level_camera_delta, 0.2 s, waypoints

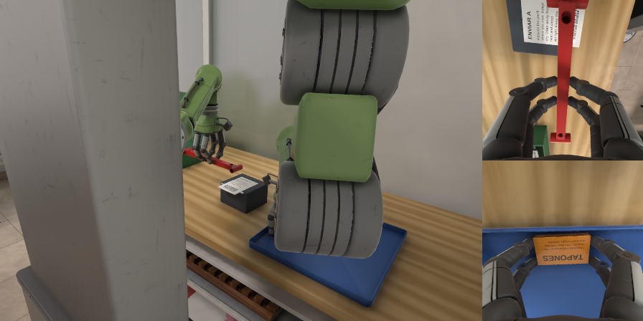R 147 489 755, 0 100 0, 62 0 78, 83, tips 18 -50 147, 18 49 147, -18 50 147, -18 -50 146. L -95 359 953, 0 100 0, -63 0 -78, 13, tips 19 15 146, 18 -14 146, -18 -15 146, -18 15 146. Base. Camera 508, 1 36 93, 100 -3 0

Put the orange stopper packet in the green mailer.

R500500500500500500494t500504500i500494500m500494500r500507500 L500500500500500500487t500493497i500512495m500513495r500487495 B500500500
